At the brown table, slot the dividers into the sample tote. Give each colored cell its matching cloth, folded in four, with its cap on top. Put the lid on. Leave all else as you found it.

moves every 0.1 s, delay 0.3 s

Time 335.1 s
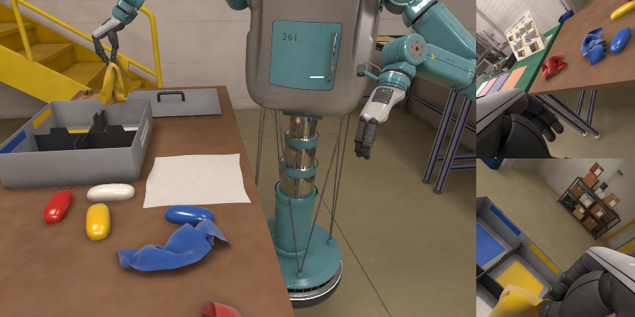C529 R393562529500600500401500486000t516538625i520551626m504548626e448472584 L571586417500600500558500582035t515478624i521428625m504429625e653556458

R495500499500499500500
R491500498500498500500
R488500498500498500500
R485500497500497500500
R482500496500497500500
R479501495500496500500
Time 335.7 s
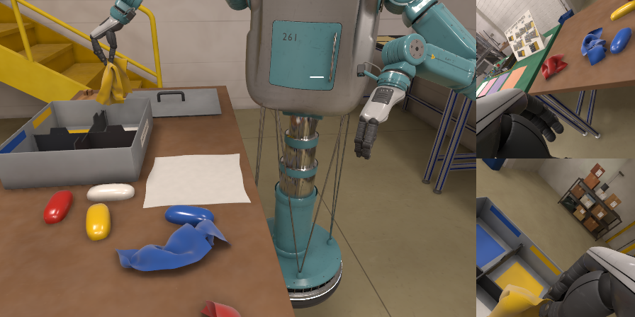C529 R391562528500600500401500485000t516538625i520551626m504548626e447472584 L571586417500600500558500582035t515478624i521428625m504429625e653556458

R477501494500496500500
R475500494500496501500
R475500494500496501500
R475500494500495500500
R475501495500495500500
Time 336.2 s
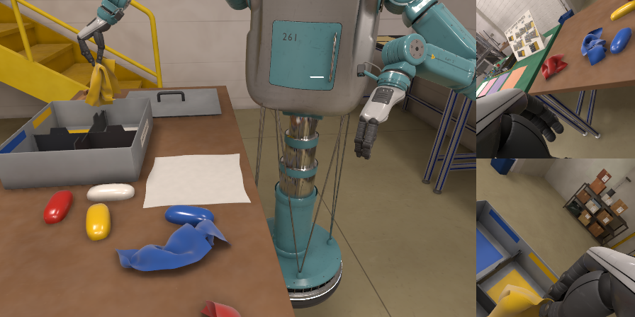C529 R381562526500600500402500479000t516538625i520551626m504548626e443474580 L571586417500600500558500582035t515478624i521428625m504429625e653556458

R476502495500495500500
R476504495500495501500
R477507496500495501500
R478510497500495500500
R479512497500494500500
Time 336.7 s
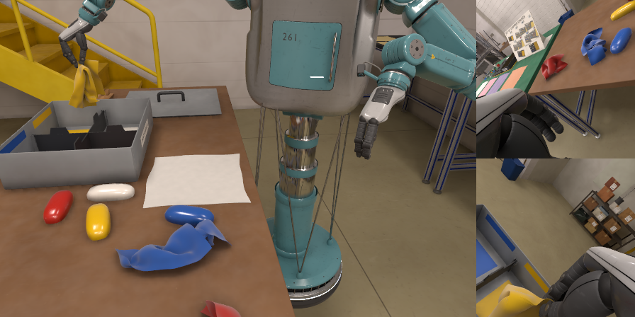C529 R368562523500600500404501470000t516538625i520551626m504548626e437480576 L571586417500600500558500582035t515478624i521428625m504429625e653556458

R480514497500494501500
R485517498500496501500
R491520499500497501500
R497523499500498500500
R499524500500498500500
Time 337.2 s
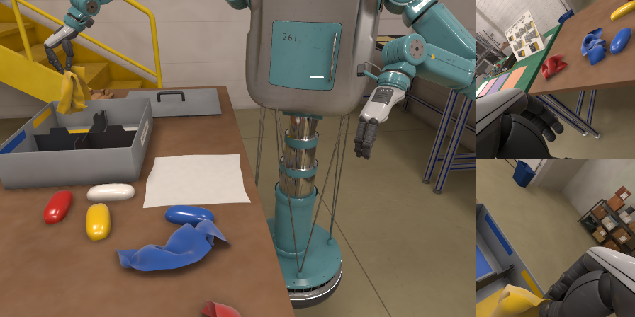C529 R357568521500600500408500461000t516538625i520551626m504548626e432491573 L571586417500600500558500582035t515478624i521428625m504429625e653556458

R501524500
R502524501500499501500
R506520501
R509514501500499500500
R511510501
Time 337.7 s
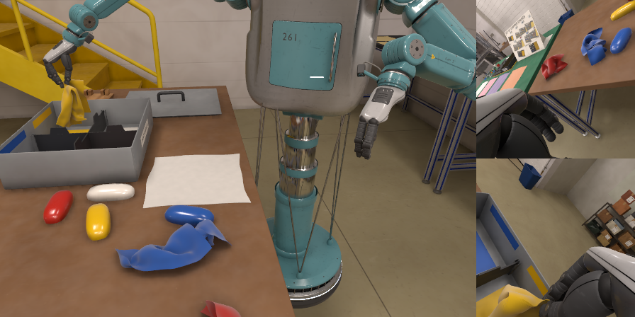C529 R355580521500600500410500457000t516538625i520551626m504548626e429499570 L571586417500600500558500582035t515478624i521428625m504429625e653556458

R511507501
R509505502
R506503501
hold
hold
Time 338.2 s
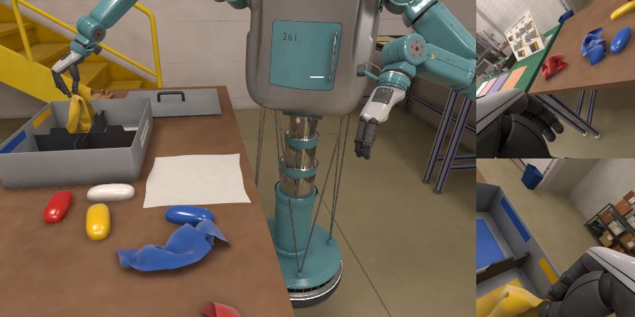C529 R359587521500600500410500456000t516538625i520551626m504548626e429500570 L571586417500600500558500582035t515478624i521428625m504429625e653556458

R501500500
hold
hold
hold
hold
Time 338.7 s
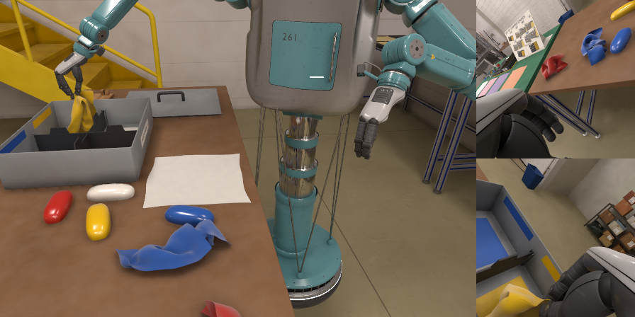C529 R361588522500600500410500456000t516538625i520551626m504548626e429499570 L571586417500600500558500582035t515478624i521428625m504429625e653556458

R501500500
R504500500500500499500
R506501501
R508501502501500499500
R511501502501500498500
R513502501501500498500
R514502501501500498500
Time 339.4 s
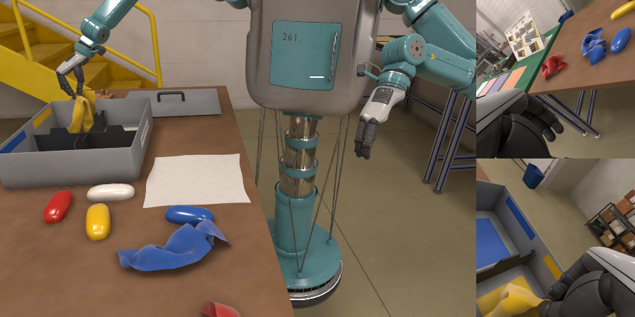C529 R362588522501600500410501456000t516538625i520551626m504548626e429498570 L571586417500600500558500582035t515478624i521428625m504429625e653556458

R514502502501500498500
R513502502501500498500
R513503501501500498500
R510504501501500498500
R508507501
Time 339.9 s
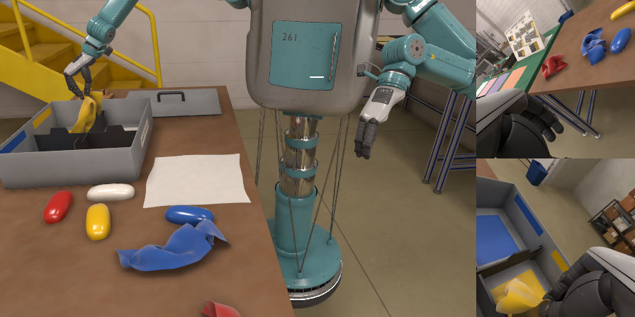C529 R369589523504600502410504456000t516538625i520551626m504548626e430495571 L571586417500600500558500582035t515478624i521428625m504429625e653556458

R505511500
R502513499
R497511500
R494510500500501500500
R490508499
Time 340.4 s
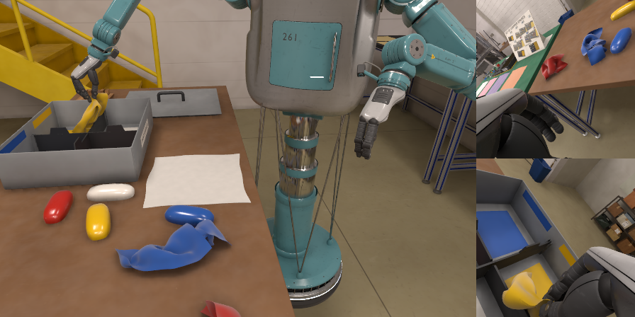C529 R374592523506600503410507457000t516538625i520551626m504548626e430495572 L571586417500600500558500582035t515478624i521428625m504429625e653556458

R489507498500502500500
R487505499
R487506499500502500500
R487506498500502501500
R488507498500503501500
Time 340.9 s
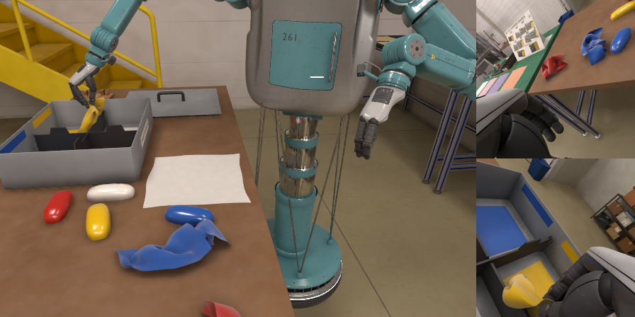C529 R370597523506600503410507458000t516538625i520551626m504548626e429500570 L571586417500600500558500582035t515478624i521428625m504429625e653556458

R488507499499503502500
R488506499499503502500
R490506499499503502500
R491505499
R493504500500502501500
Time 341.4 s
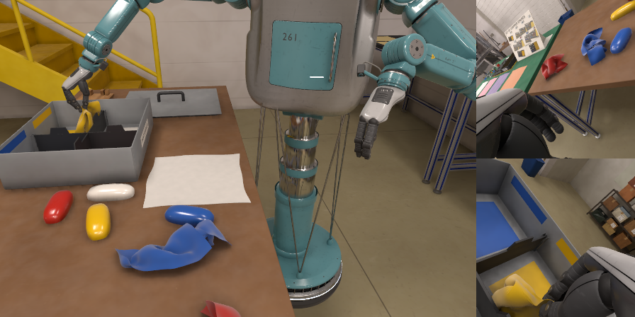C529 R364600522505600502408506462000t516538625i520551626m504548626e427506568 L571586417500600500558500582035t515478624i521428625m504429625e653556458

R495503500
hold
hold
hold
hold
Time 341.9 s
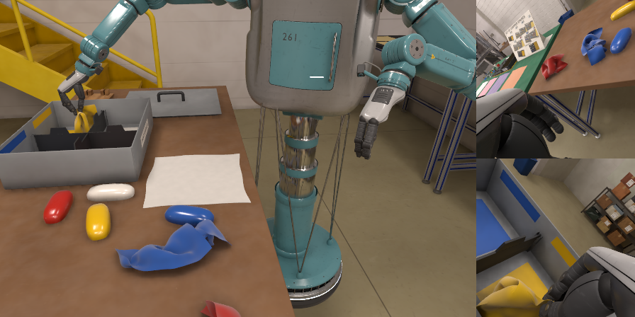C529 R360603522504600501406504466000t516538625i520551626m504548626e427511566 L571586417500600500558500582035t515478624i521428625m504429625e653556458

hold
R499500500
R498501499500501501500
R497502499
R497503499499501501500
R496503499499501501500
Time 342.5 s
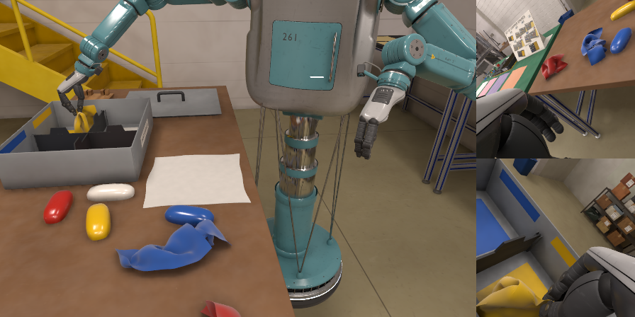C529 R359603522503600501406504466000t516538625i520551626m504548626e427511566 L571586417500600500558500582035t515478624i521428625m504429625e653556458

R496504500500502502500
R495503499500502502500
R495503499
R495503499499501501500
R495504499499502502500
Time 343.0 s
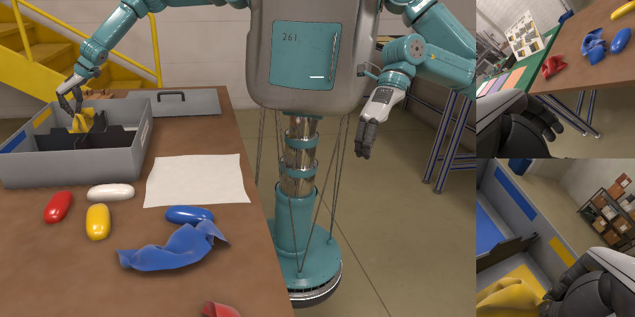C529 R357605521501600501405501468000t516538625i520551626m504548626e426513565 L571586417500600500558500582035t515478624i521428625m504429625e653556458

R495504500
R496503500500501502500
R496503499499501502500
R495504499499502501500
R495504499500502501500
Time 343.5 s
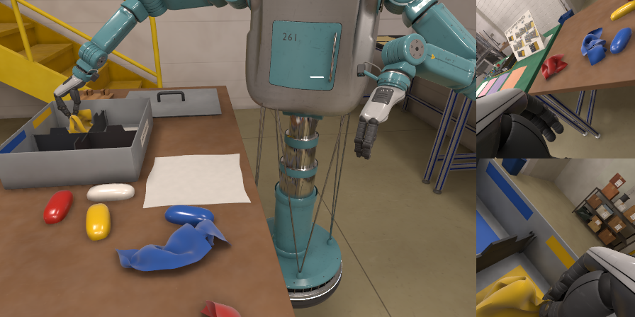C529 R355606521498600500404498471000t516538625i520551626m504548626e426517564 L571586417500600500558500582035t515478624i521428625m504429625e653556458

R495503499500502502500
R495503499
R496503500499501502500
R496504500499501502500
R496504500500502501500
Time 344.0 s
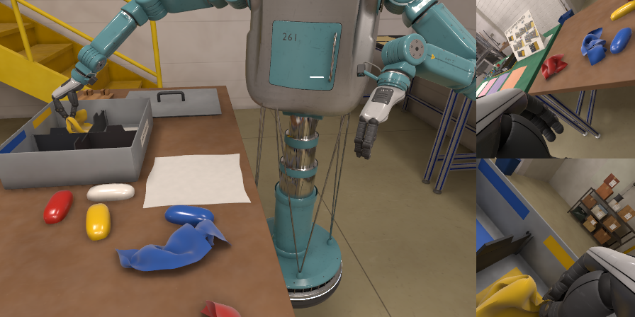C529 R352608520496600499404495474000t516538625i520551626m504548626e426520562 L571586417500600500558500582035t515478624i521428625m504429625e653556458

R495504499500502501500
R495504499
R496504499500501502500
R496504499500502502500
R496504500
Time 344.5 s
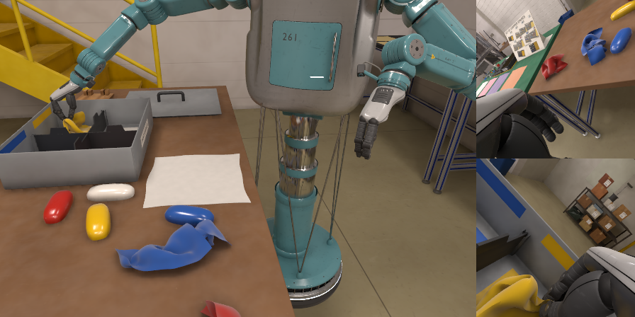C529 R350610520493600498403493476000t516538625i520551626m504548626e426523561 L571586417500600500558500582035t515478624i521428625m504429625e653556458

R496504500499501501500
R496505500499501502500
R496505500500502502500
R496505499
R496504499500501501500
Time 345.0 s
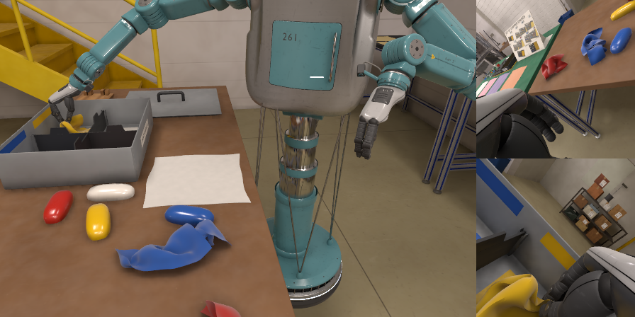C529 R348612520491600498403491478000t516538625i520551626m504548626e427526559 L571586417500600500558500582035t515478624i521428625m504429625e653556458

R496504500499501502500
R497505500499502502500
R497505500
R496504499500501501500
R497504499500501501500
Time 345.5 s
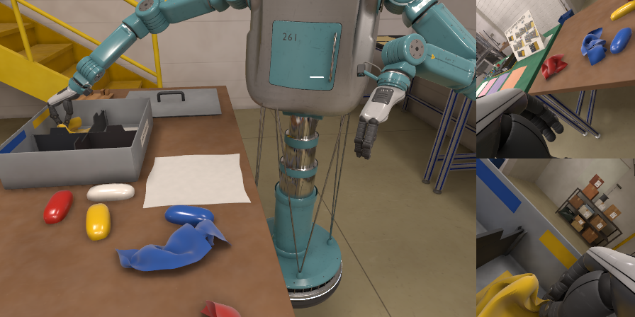C529 R346615520488599498403488481000t516538625i520551626m504548626e427530557 L571586417500600500558500582035t515478624i521428625m504429625e653556458

R497503499500501501500
R498501500
hold
hold
hold
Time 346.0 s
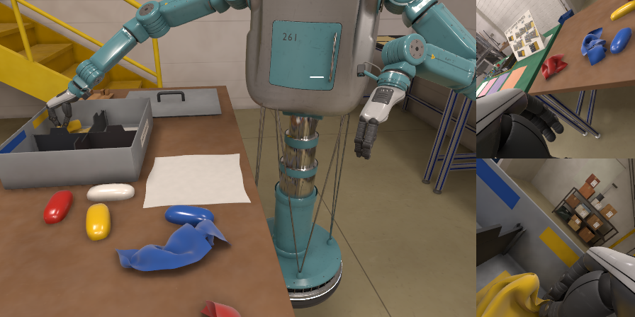C529 R344617520486599498402486483000t516538625i520551626m504548626e428533555 L571586417500600500558500582035t515478624i521428625m504429625e653556458

Rt501518493i500489495m500496497
R501500500t500506497i501501499m500506499
R502500501t499492499i501513501m500516501
R502499501t499487500i501514500m500513500
R502498500t499486500i501514499m500513500
R502497500t500493500i500506499
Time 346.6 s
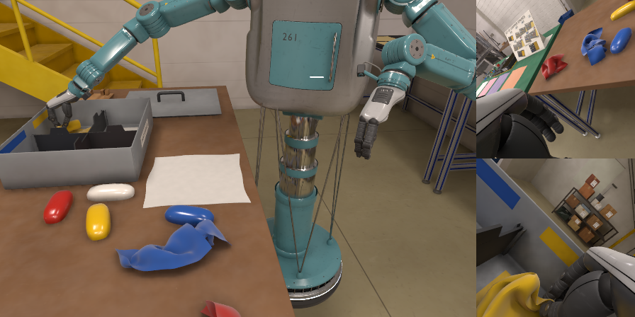C529 R344617520486599498402486483000t516539624i520554626m504551625e428533555 L571586417500600500558500582035t515478624i521428625m504429625e653556458

R502496500
R501495501
hold
hold
hold
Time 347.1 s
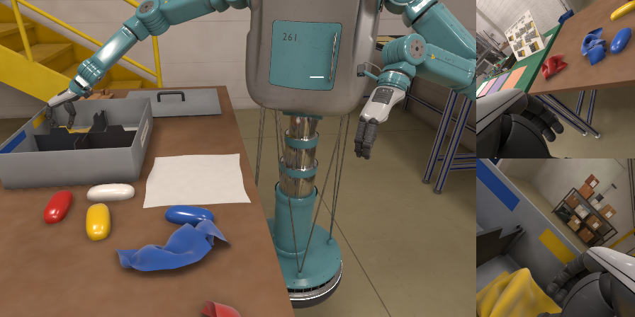C529 R345615520486599498402486483026t515526624i521568625m504567625e427531557 L571586417500600500558500582035t515478624i521428625m504429625e653556458

R501499500
R501495500
R500491500500500499500
R500485501
R501480501500500498500
R502475501501500497500
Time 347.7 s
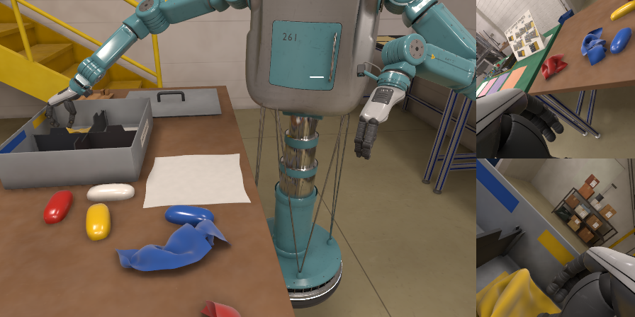C529 R346614520486599498402486483026t515526624i521567625m504567625e427530558 L571586417500600500558500582035t515478624i521428625m504429625e653556458

R502471501501500496500
R503470504500499497500
R504471508500498497500
R506475514501497497500
R508477518501497497500
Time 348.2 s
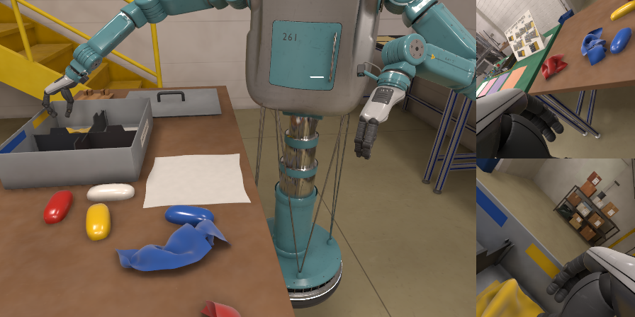C529 R346603520490600499402490483026t515526624i521567625m504567625e426520561 L571586417500600500558500582035t515478624i521428625m504429625e653556458

R509479521501496497500
R510480522500496497500
R510480523500496497500
R510480522500496498500
R509483520501496498500
